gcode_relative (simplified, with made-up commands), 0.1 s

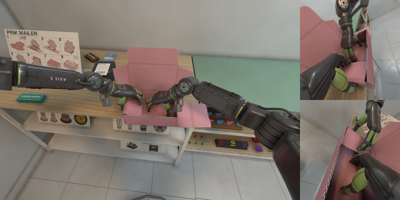R 522 18 16, 1 1 -100, 19 98 2, 84, tips 15 -2 124, 21 96 125, 4 97 125, -12 97 122, -28 97 106. L 503 145 65, 3 -9 -100, -55 83 -9, 72, tips 15 -5 125, 21 -90 126, 4 -93 125, -12 -91 122, -27 -92 108. Base. Head 7 48. Camera 97 9 574, 66 8 -74, 12 -99 0

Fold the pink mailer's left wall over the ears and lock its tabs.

T1 G91 G1 X0.0 Y0.0 Z0.0 A0.0 B0.0 C0.0 S68.9
T2 G91 G1 X1.8 Y1.8 Z-4.2 A2.1 B0.7 C-2.8 S58.4
T2 M100 (thumb) 0.3 -2.3 0.3
T2 M100 (little) 0.0 1.3 0.1
